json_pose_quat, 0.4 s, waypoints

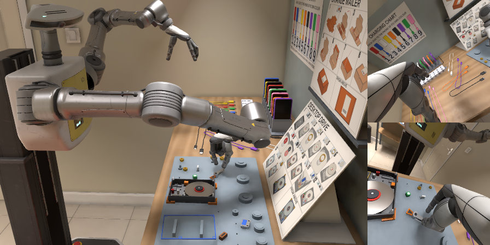R 624 -41 57, -4 2 -100, -80 59 4, 6, tips 16 34 135, 17 66 136, 7 47 80, -11 43 71. L 451 419 335, 0 0 -100, -100 0 0, 104, tips 9 10 133, 25 -112 135, 6 -113 135, -11 -113 131. Base. Camera 604 -1133 662, -9 92 -38, 100 9 -2
{"right": {"position": [0.624, -0.041, 0.057], "rotation": [0.011, 0.450, -0.893, -0.019], "gripper": 0.006, "thumb": [0.016, 0.034, 0.135], "index": [0.017, 0.066, 0.136], "middle": [0.007, 0.047, 0.080], "ring": [-0.011, 0.043, 0.071]}, "left": {"position": [0.451, 0.419, 0.335], "rotation": [0.000, -0.707, 0.707, -0.002], "gripper": 0.104, "thumb": [0.009, 0.010, 0.133], "index": [0.025, -0.112, 0.135], "middle": [0.006, -0.113, 0.135], "ring": [-0.011, -0.113, 0.131]}, "base": [0.000, 0.000, 0.000]}

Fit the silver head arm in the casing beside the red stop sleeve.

{"right": {"position": [0.618, -0.051, 0.030], "rotation": [0.011, 0.458, -0.889, -0.018], "gripper": 0.012, "thumb": [0.015, 0.030, 0.135], "index": [0.016, 0.071, 0.136]}, "left": {"position": [0.451, 0.419, 0.336]}, "base": [0.000, 0.000, -0.001]}
